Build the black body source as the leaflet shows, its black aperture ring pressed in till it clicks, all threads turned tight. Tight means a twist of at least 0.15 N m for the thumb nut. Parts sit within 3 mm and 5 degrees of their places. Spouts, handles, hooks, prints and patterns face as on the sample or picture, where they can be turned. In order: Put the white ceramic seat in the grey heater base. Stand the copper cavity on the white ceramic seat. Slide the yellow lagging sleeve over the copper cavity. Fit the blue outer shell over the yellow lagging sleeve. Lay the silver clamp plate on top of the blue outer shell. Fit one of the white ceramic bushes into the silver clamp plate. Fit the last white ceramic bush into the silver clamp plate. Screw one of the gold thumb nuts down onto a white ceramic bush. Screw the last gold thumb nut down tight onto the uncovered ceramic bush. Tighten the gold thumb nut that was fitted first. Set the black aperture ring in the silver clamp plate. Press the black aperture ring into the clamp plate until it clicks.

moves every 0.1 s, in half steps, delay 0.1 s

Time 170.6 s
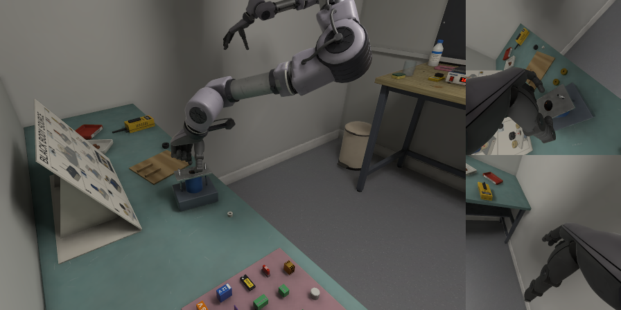C530 R501565642500600500403500525096t515488623i526605624m505606625r484606622l460602603e606504645 L467610424493598480552486416031t515485610i524422611m505456574r489460566l473462559e554527398

L557488460513510494500i499510499
L566496452514512493500i499505500
L561498456514510493500i499504500
L558504455514510491500
L559514452512510492500t500499500
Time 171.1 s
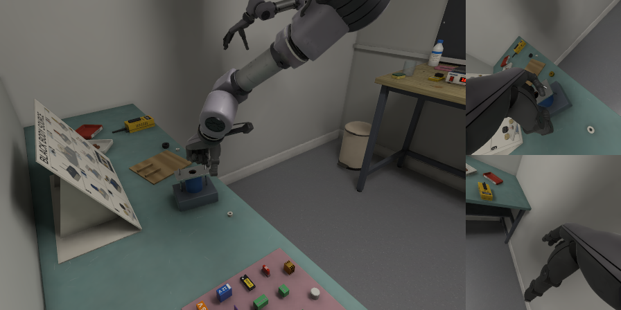C530 R501565642500600500403500525096t515488623i526605624m505606625r484606622l460602603e606504645 L482607413496599491544493411016t515475608i523432610m505456574r489460566l473462560e547501382

L557524456513510494500t500502500
L545544464512508497500t500498499i499505498m500500499r500500499l500500499
L529562478510504498500t500501500i500501500m500500501r500500501l500500499
L519572493505502497500t500498500i500501500m500500501r500500501
L508566498i500497501l500500501
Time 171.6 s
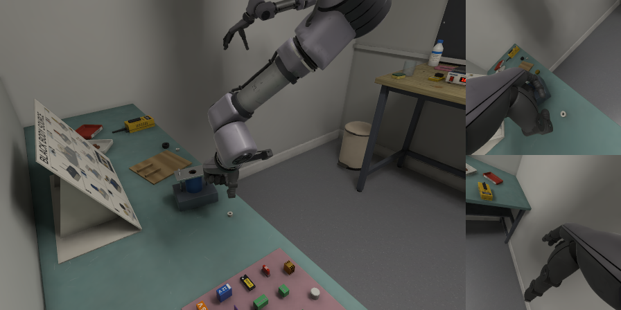C530 R501565642500600500403500525096t515488623i526605624m505606625r484606622l460602603e606504645 L493619404499600500538501408014t515475608i522436609m505456574r489460566l473462559e548504383

L500548500i500498500l500500501
L500532500r500500499
L500516500
hold
hold
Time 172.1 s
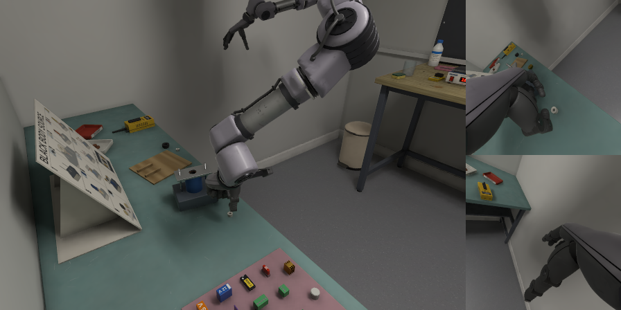C530 R501565642500600500403500525096t515488623i526605624m505606625r484606622l460602603e606504645 L493628405500600500538500408013t516473608i523433609m505456575r489460566l473462560e552519392

hold
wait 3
L499516498
L499534498
L499542503
L500540500
